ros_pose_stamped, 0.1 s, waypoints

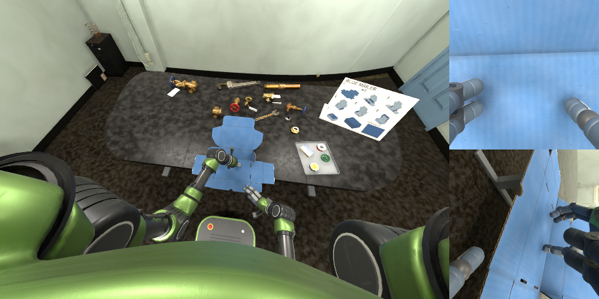R 322 -96 792, 58 70 -42, 27 32 91, 76, tips 0 -47 145, 12 45 147, -12 46 147. L 499 23 772, 32 0 -95, -12 -99 -4, 76, tips 0 47 145, 12 -46 147, -12 -46 146. Base. Camera 94 8 1645, 50 6 -86, 13 -99 0
right_pose: {position: {x: 0.3221, y: -0.0964, z: 0.7924}, orientation: {x: 0.287, y: 0.792, z: 0.506, w: 0.185}}
right_gripper: {position: 0.0757}
right_thumb: {thumb_x: 0.0000, thumb_y: -0.0473, thumb_z: 0.1452}
right_index: {index_x: 0.0115, index_y: 0.0453, index_z: 0.1469}
right_middle: {middle_x: -0.0115, middle_y: 0.0457, middle_z: 0.1468}
left_pose: {position: {x: 0.4993, y: 0.0226, z: 0.7716}, orientation: {x: -0.984, y: 0.065, z: -0.163, w: 0.009}}
left_gripper: {position: 0.0763}
left_thumb: {thumb_x: 0.0000, thumb_y: 0.0472, thumb_z: 0.1455}
left_index: {index_x: 0.0115, index_y: -0.0461, index_z: 0.1469}
left_middle: {middle_x: -0.0115, middle_y: -0.0462, middle_z: 0.1465}
base: {forward: 0.0000, left: 0.0000, turn_left: 0.000}

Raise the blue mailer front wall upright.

right_pose: {position: {x: 0.3449, y: -0.0794, z: 0.7864}, orientation: {x: 0.287, y: 0.792, z: 0.506, w: 0.184}}
right_gripper: {position: 0.0758}
right_thumb: {thumb_x: 0.0000, thumb_y: -0.0470, thumb_z: 0.1452}
right_index: {index_x: 0.0115, index_y: 0.0456, index_z: 0.1470}
right_middle: {middle_x: -0.0115, middle_y: 0.0461, middle_z: 0.1468}
left_pose: {position: {x: 0.4940, y: 0.0241, z: 0.7578}, orientation: {x: -0.986, y: 0.066, z: -0.156, w: 0.012}}
left_thumb: {thumb_x: 0.0000, thumb_y: 0.0480, thumb_z: 0.1462}
left_index: {index_x: 0.0115, index_y: -0.0465, index_z: 0.1469}
left_middle: {middle_x: -0.0115, middle_y: -0.0423, middle_z: 0.1480}
base: {forward: 0.0000, left: 0.0002, turn_left: 0.000}
